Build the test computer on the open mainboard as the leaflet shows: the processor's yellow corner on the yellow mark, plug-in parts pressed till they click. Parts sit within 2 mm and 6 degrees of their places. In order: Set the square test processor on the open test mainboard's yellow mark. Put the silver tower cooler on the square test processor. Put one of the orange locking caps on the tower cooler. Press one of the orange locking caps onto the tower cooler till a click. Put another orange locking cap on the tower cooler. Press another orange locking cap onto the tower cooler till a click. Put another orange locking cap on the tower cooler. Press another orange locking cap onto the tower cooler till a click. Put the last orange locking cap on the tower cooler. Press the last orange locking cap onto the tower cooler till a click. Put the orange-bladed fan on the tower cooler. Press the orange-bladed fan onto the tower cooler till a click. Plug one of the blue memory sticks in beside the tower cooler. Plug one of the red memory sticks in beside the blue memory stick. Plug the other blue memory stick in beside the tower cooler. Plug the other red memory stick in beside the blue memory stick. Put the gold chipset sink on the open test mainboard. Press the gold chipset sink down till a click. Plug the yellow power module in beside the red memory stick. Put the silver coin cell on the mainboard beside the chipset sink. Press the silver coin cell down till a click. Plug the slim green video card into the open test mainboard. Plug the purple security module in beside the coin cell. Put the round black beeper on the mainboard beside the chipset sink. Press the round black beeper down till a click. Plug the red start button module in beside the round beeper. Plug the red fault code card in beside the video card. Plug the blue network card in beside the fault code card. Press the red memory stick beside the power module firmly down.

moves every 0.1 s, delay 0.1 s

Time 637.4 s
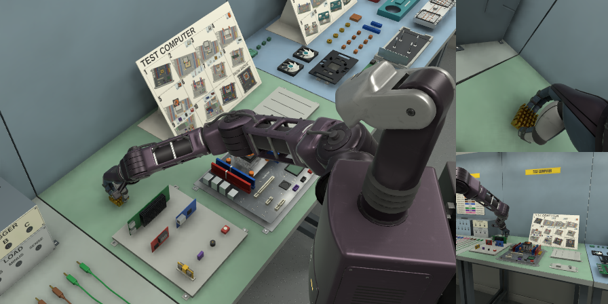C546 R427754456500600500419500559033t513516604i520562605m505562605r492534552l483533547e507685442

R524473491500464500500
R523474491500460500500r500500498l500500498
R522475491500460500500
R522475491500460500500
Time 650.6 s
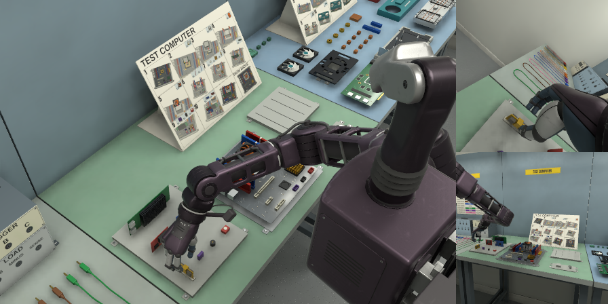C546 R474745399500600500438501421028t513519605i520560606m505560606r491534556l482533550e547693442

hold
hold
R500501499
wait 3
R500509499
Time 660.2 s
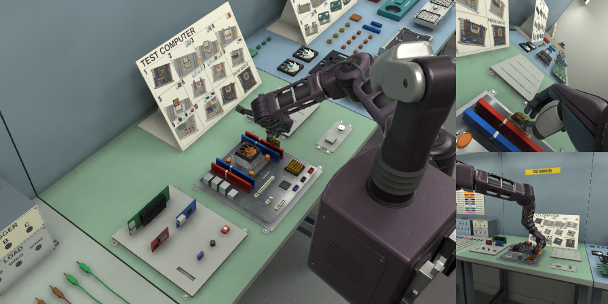C546 R534746504497600502560500580010t514527604i520550606m506550605r492536547l481535543e573663463

R500496499t502523491i498488495m499490495r500499503l501499503
Rt500497502i501502501m500502501r500500503l500500503
Rt499491503r500500502l500500502
hold
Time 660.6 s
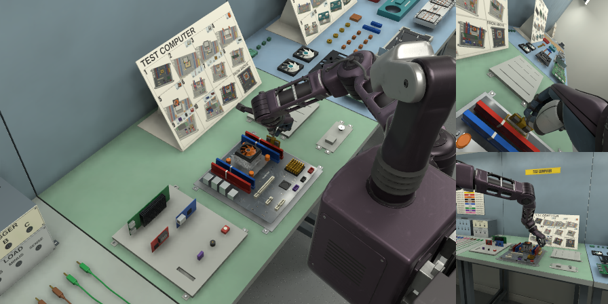C546 R534745504497600502560500580000t513538601i520545604m505544603r492534553l482533548e573662463

Ri500502500r500500501
hold
Ri500501500
Rt500496502i500506502m500497498
Rt500484503i499519503m499489487
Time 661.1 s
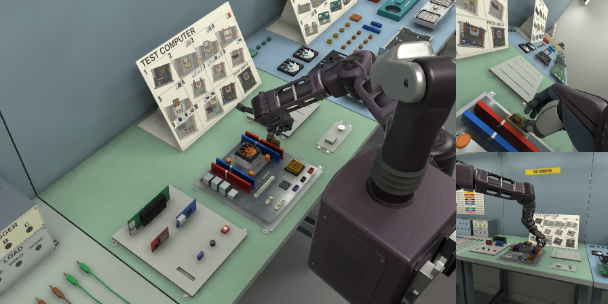C546 R534745504497600502560500580008t512529604i520550605m505550605r492534555l482533550e573662463

Rt500471501i498530501m499485472
Rt500467498i495532497m500491465
Rt500474496i495522495m501499471
Ri495511497m501502484
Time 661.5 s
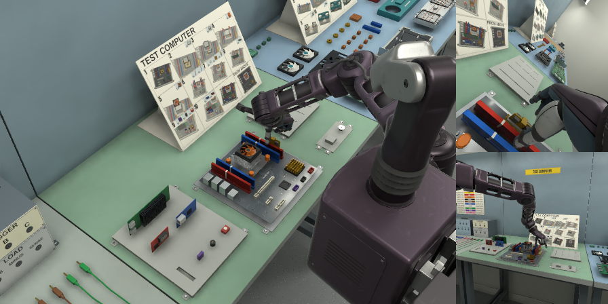C546 R534745504497600502560500580040t512504606i518578607m504535578r492534555l482533550e573662463

hold
hold
Ri499500500
hold
R505498500500499500500t500508501i499492500
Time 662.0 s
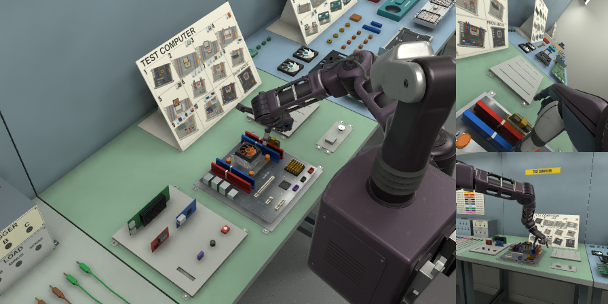C546 R534745504497600502560500580061t512489603i513589604m505537563r492534555l482533550e573662463

R517497505500497500500t501513497i500489497
R532497511500494500500t500516490i500486491
R546498516500490499500t500513487i500487487
R555498519499486499500t500510489i500489490
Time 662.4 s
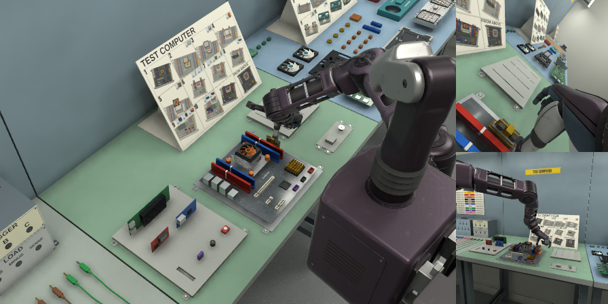C546 R543744507497600502555500584038t513505598i513574599m505537563r492534555l482533550e580661464

R558498521499484499500t501511494i501490495
R560499522500483499500t500506499i500496499m500500499
R559499522500483499500t500501500i500498500m500499500
R559500521500484499500t500504499i501494498
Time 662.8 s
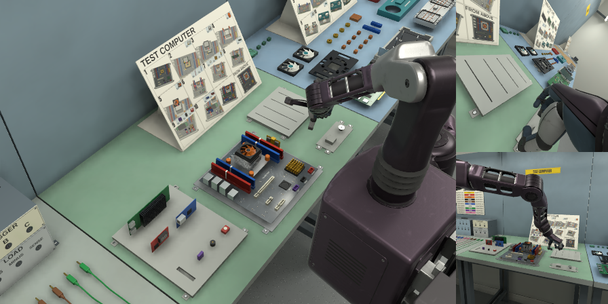C546 R567744517499600500534500594023t513515591i513564591m505537562r492534555l482533550e600658462

R554503520500486499500t502516495i503483493m500500498r500500498l500500498
R544509516500489499500t501502500i500499500m500501500r500500501l501500500
R527516510500493499500m500500501r500500501
R512518504m500500501l500500501
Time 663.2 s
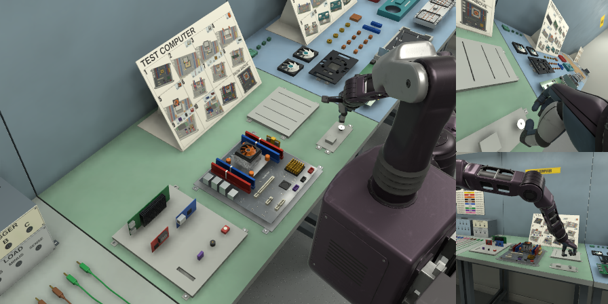C546 R588747524500600499516501599011t514522589i515555589m505537561r492534555l482533549e613659458

R502512500501499500500
R500503499
hold
hold
